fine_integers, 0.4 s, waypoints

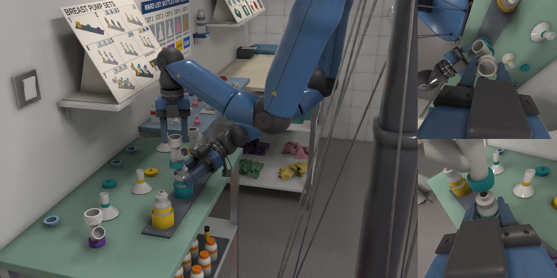R 467 77 887, 57 73 -38, 79 -61 1, 47. L 479 94 1023, 0 0 -100, 95 32 0, 46. Base. Camera 44 1126 1485, 28 -88 -39, -95 -30 -2
46672,7659,88676,-20393,-10074,-13634,4675,47928,9443,102319,18309,25491,12,4609,0,0,0

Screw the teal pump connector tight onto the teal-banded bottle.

46625,7658,88540,-20414,-10083,-13603,3699,46873,7979,100998,18306,25496,-23,3610,-9,10,2
